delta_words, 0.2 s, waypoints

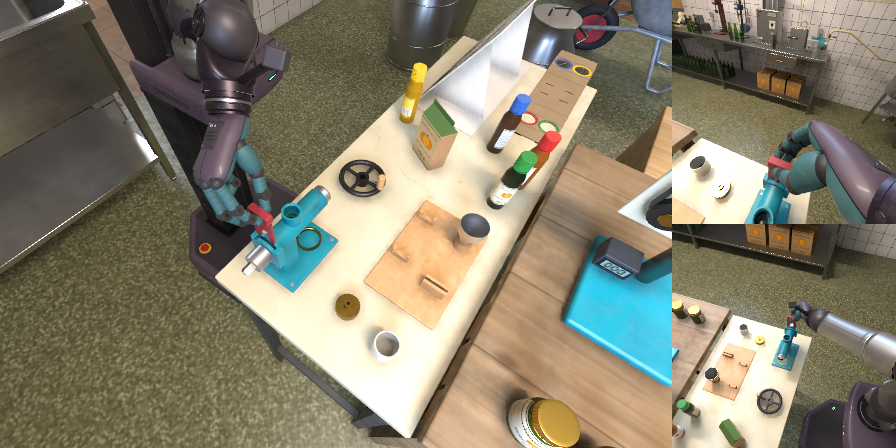R -97 415 276, 41 87 -29, -56 -1 -83, 9, tips 15 35 125, 24 59 125, 6 59 126, -10 43 56, -22 42 51. Base. Camera 649, 3 85 53, 100 -4 0

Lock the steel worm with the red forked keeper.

R left 1 tipaway 0 close 9t501514496i499494498m499492496r500499500l500500500
